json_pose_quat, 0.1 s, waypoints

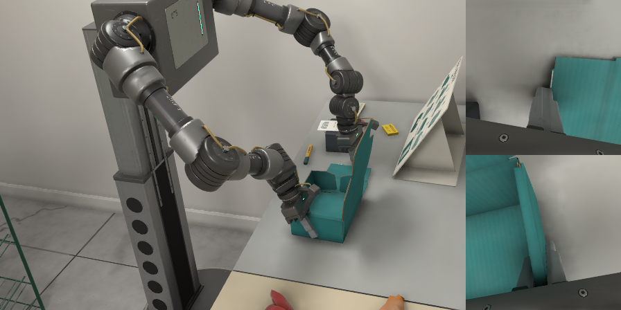R 502 -136 24, 45 -1 -90, -3 -100 0, 9. L 537 261 14, 18 -5 -98, -15 -99 2, 0. Base. Camera 889 -1365 1031, -38 78 -49, 92 38 -12
{"right": {"position": [0.502, -0.136, 0.024], "rotation": [0.001, 0.973, -0.014, 0.229], "gripper": 0.009}, "left": {"position": [0.537, 0.261, 0.014], "rotation": [0.019, 0.993, -0.073, 0.090], "gripper": 0.000}, "base": [0.000, 0.000, 0.000]}

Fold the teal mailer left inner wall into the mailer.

{"right": {"position": [0.501, -0.138, 0.013], "rotation": [0.004, 0.970, -0.008, 0.244], "gripper": 0.008}, "left": {"position": [0.535, 0.255, 0.018], "rotation": [0.057, 0.982, -0.052, 0.174]}}
